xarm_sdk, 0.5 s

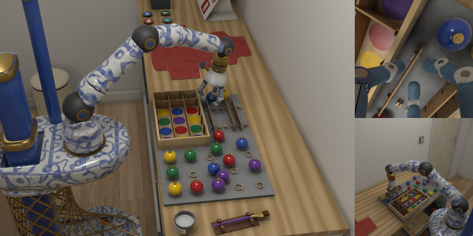R 568 167 72, -18 0 -98, 98 0 -18, 29, tips 0 -22 146, 20 11 147, -20 11 146. Base. Camera 254 -1313 1191, 9 77 -63, 99 -12 0
arm.set_servo_cartesian([568.2, 167.5, 71.9, -169.8, -0.2, 89.7])
arm.set_gripper_position(174)
arm.move_thumb(0.0, -22.1, 146.4)
arm.move_index(19.8, 11.3, 146.6)
arm.move_middle(-19.5, 11.4, 146.4)
base.move(0.0, 0.0, 0.0)

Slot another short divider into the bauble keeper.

arm.set_servo_cartesian([564.2, 165.0, 49.2, -169.9, -0.2, 89.7])
arm.set_gripper_position(67)
arm.move_thumb(0.0, -12.2, 146.5)
arm.move_index(11.0, 6.7, 146.7)
arm.move_middle(-12.1, 6.6, 146.4)
base.move(-0.1, -0.1, 0.0)
